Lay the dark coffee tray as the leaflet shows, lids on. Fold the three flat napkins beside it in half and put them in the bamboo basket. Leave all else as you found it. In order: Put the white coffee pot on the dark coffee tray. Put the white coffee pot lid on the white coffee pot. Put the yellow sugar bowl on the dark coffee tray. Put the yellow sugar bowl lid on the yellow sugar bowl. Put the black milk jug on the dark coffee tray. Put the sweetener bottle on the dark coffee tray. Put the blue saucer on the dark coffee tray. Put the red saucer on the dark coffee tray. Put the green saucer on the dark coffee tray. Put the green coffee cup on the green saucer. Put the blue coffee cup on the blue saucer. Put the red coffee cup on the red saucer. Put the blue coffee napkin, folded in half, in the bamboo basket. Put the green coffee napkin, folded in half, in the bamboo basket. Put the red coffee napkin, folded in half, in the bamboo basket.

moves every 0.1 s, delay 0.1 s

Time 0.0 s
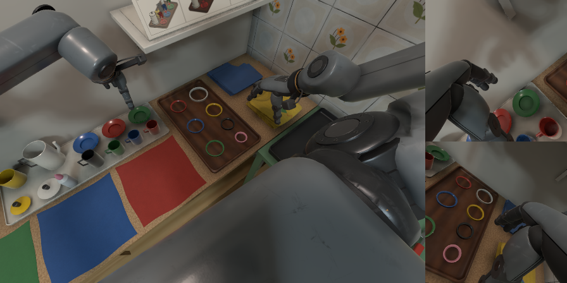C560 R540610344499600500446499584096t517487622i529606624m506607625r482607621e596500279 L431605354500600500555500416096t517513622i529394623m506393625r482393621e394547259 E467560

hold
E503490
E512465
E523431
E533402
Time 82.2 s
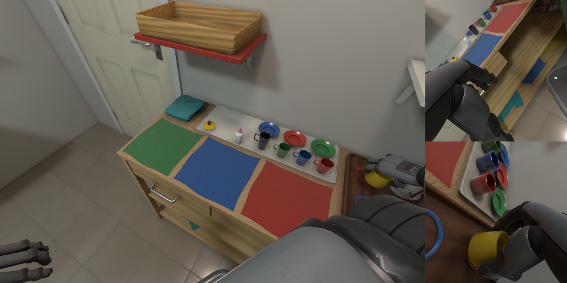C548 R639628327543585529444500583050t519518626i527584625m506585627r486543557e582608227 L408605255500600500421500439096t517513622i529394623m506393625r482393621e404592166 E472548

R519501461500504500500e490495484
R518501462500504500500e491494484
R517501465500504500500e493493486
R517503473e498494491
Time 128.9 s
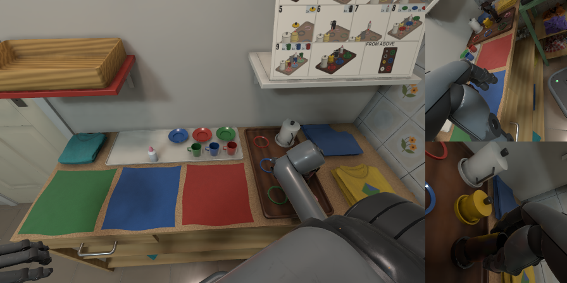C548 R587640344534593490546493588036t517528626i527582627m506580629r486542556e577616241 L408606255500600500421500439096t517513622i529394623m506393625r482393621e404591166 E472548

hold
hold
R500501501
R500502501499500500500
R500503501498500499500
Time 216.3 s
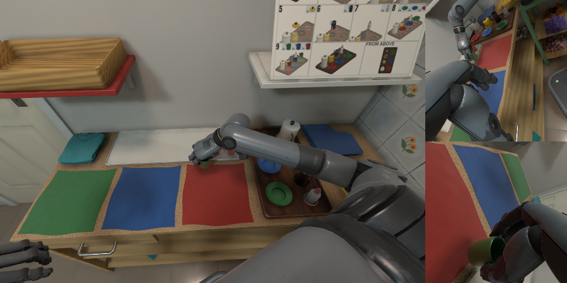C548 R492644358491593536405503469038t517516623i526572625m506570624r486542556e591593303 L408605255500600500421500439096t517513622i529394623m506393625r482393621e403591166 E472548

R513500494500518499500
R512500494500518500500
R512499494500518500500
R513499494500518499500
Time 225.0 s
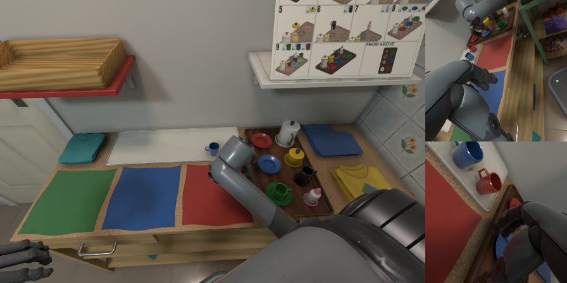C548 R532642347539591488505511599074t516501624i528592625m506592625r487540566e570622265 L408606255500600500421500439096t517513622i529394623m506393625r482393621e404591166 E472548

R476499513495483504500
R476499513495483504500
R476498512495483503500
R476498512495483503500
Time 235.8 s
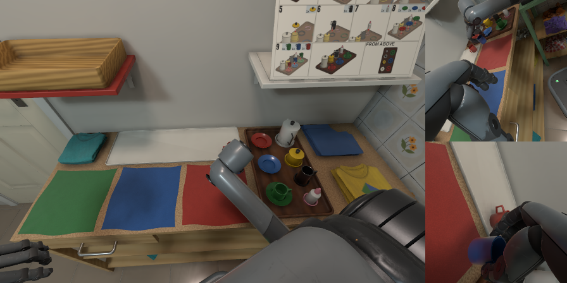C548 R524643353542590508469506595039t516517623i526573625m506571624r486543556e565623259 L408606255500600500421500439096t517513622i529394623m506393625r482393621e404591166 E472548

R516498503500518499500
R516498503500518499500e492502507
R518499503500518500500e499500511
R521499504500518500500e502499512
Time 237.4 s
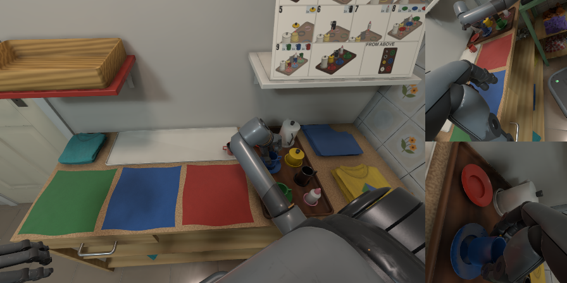C548 R559645362533591476552504585039t516517623i526573625m506571624r486543556e560624272 L408606255500600500421500439096t517513622i529394623m506393625r482393621e404591166 E472548

hold
R500500500500500499500
R500501500
R500503501501500498500
R500505501501500498500
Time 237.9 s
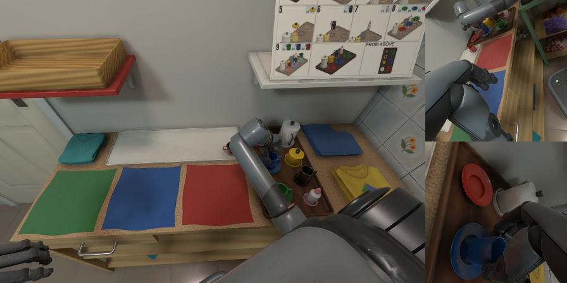C548 R559645363534591476552503585039t516517623i526573625m506571624r486543556e560624272 L408606255500600500421500439096t517513622i529394623m506393625r482393621e404591166 E472548

R499506500501500498500
R499505500501500498500
R500506500500500498500
R500506500
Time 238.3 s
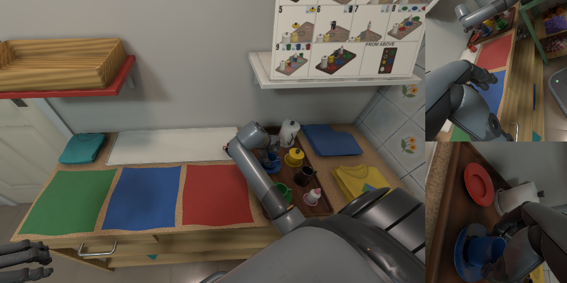C548 R559647363537590477552500585039t516517623i526573625m506571624r486543556e561624271 L408606255500600500421500439096t517513622i529394623m506393625r482393621e404591166 E472548

R500505500
R500505500
R500506500
R500506500
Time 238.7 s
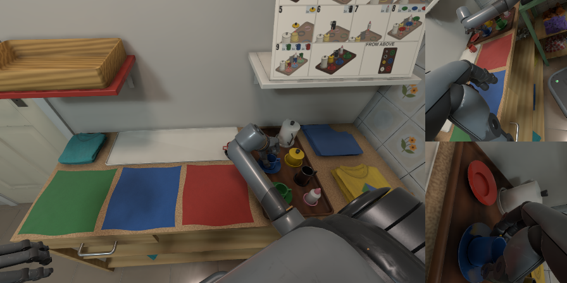C548 R559649363538590477552500585039t516517623i526573625m506571624r486543556e560624271 L408606255500600500421500439096t517513622i529394623m506393625r482393621e404591166 E472548

R500505500
R500500500
hold
Rt503515498
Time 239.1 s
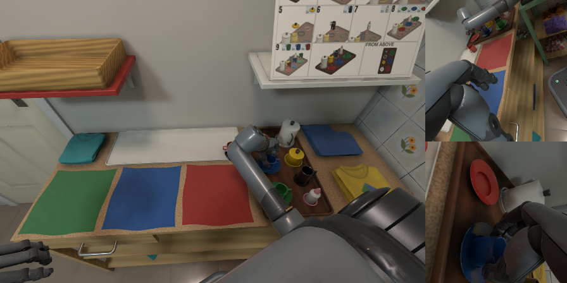C548 R559650363538590477552500585038t515517623i526573625m506571625r486543556e560624271 L408606255500600500421500439096t517513622i529394623m506393625r482393621e404591166 E472548

hold
hold
R500500500
Rt502512499i500494499m500494498
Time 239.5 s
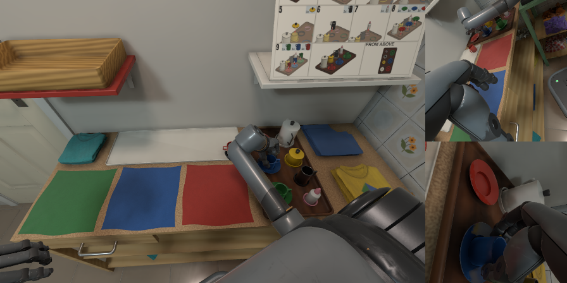C548 R559650363538590477552500585039t516517623i526573625m506571625r486543556e560624271 L408606255500600500421500439096t517513622i529394623m506393625r482393621e404591166 E472548

Rt501504500i500498500m500498500
Rt500499500i500501500m500501500
Rt500499500i500501500m500502500
Rt500498500i500502500m500502500
Rt500498500i500502500m500502500
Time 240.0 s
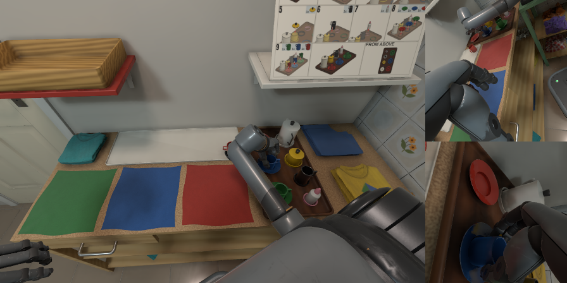C548 R559650363538590477552500585042t516515623i526575625m506573625r486543556e560624271 L408606255500600500421500439096t517513622i529394623m506393625r482393621e404591166 E472548

Rt500495500i501506500m500507500r500499502
Rt501490500i501511500m500513500r500499505
Rt501490500i501512500m500514500r500499505
Rt501494500r500499505
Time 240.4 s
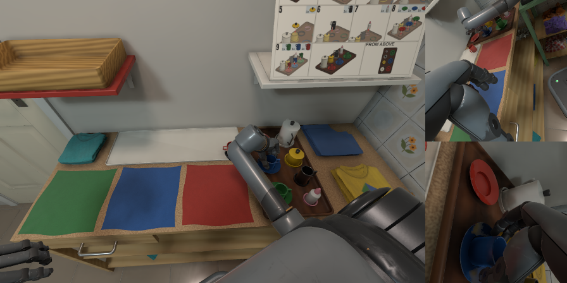C548 R559650363538590477552500585058t516508624i527583625m506583625r487542560e560624271 L408606255500600500421500439096t517513622i529394623m506393625r482393621e404591166 E472548

Rt500498500r500499505
Rr500499504
Rr500499503
hold
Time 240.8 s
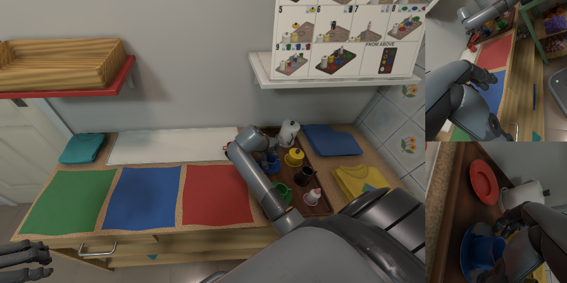C548 R559650363538590477552500585068t517504624i527589625m506589625r487540566e560624271 L408606255500600500421500439096t517513622i529394623m506393625r482393621e404591166 E472548

hold
R499491500t500497500i500503500m500503500
R497482499500499500500
R490476499499497500500
R480476498498493500500
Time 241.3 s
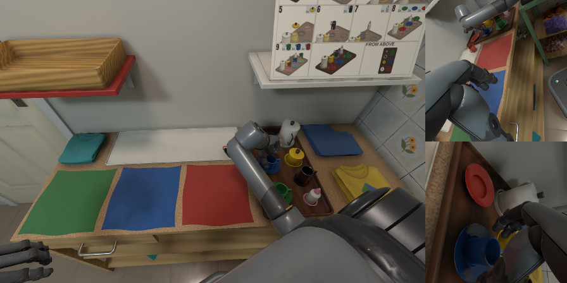C548 R558645363538590477551500586073t517502624i528591625m506592625r487540566e560624271 L408606255500600500421499439096t517513622i529394623m506393625r482393621e404591166 E472548

R466484496497488500500
R457494495496485500500
R460500495495483500500
R468501497495482501500
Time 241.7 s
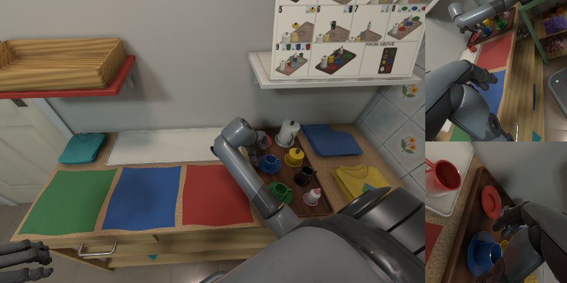C548 R541640361543588481531505595074t517502624i528592625m506592625r487540566e556624274 L408606255500600500421500439096t517513622i529394623m506393625r482393621e404591166 E472548

R476501499496482502500
R480501500496483502500
R483502500496483502500e508499501
R485501500497482502500
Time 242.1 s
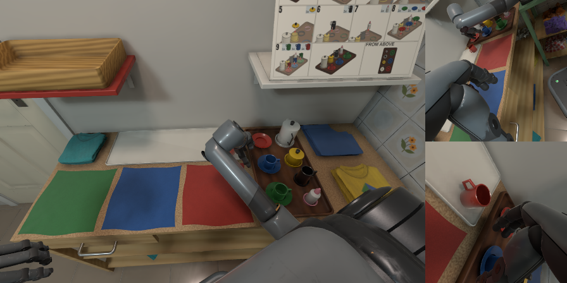C548 R533640361546588486509511599074t517502624i528592625m506592625r487540566e556624274 L408606255500600500421499439096t517513622i529394623m506393625r482393621e404591166 E472548

R486501500497482502500
R487501501496482502500
R487501501496482501500
R487502501497482502500
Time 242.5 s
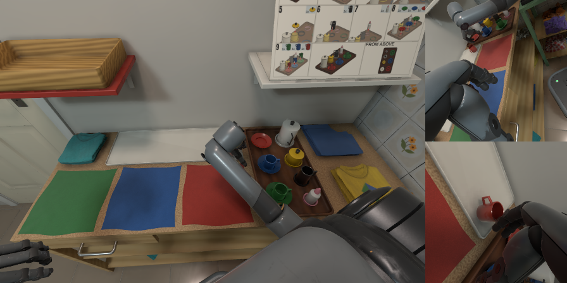C548 R527641361547588494481516597074t517502624i528592625m506592625r487540566e560623274 L408606255500600500421500439096t517513622i529394623m506393625r482393621e404591166 E472548

R487502500497483502500
R487501500496483502500
R487500501497482502500
R488501501497482502500
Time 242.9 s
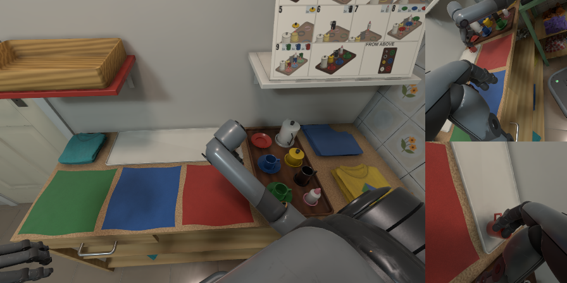C548 R521641362546589502456521587074t517502624i528592625m506592625r487540566e562623275 L408606255500600500421500439096t517513622i529394623m506393625r482393621e404591166 E472548

R491501501498482502500
R494500502499483502500
R496501503500482502500
R497501503501482502500
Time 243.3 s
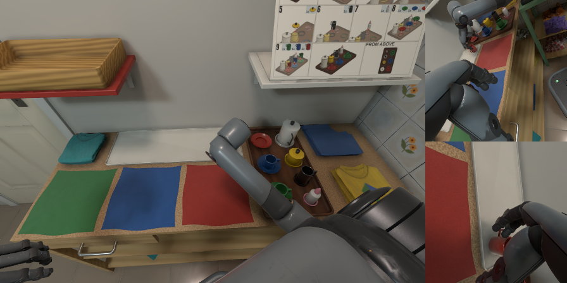C548 R517642363542590514431522569074t517502624i528592625m506592625r487540566e567621276 L408606255500600500421500439096t517513622i529394623m506393625r482393621e404591166 E472548

R499501503501482502500
R500501503501482502500
R501500503502482502500
R502500503502483502500
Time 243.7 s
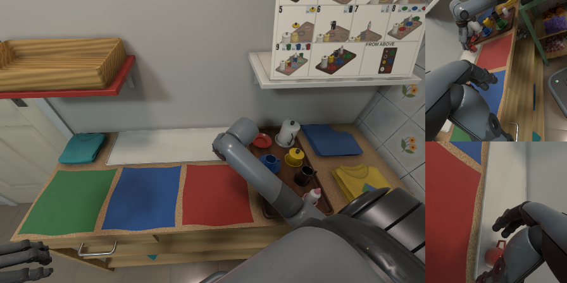C548 R516642365535590526415519549074t517502624i528592625m506592625r487540566e574619276 L408606255500600500421500439096t517513622i529394623m506393625r482393621e404591166 E472548

R503500503502483502500
R503501504502482503500
R503501504503482503500
R504500504503482503500
